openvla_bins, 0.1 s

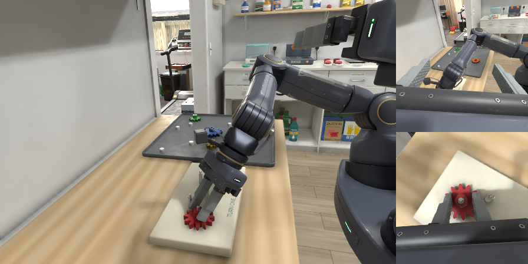R 3 168 585, -50 86 10, -38 -32 87, 35. L 189 -108 344, -15 -23 96, 98 10 18, 110. Camera 424, -4 -93 -36

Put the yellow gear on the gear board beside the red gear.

131 118 126 128 128 128 81 128 128 128 128 128 128 255
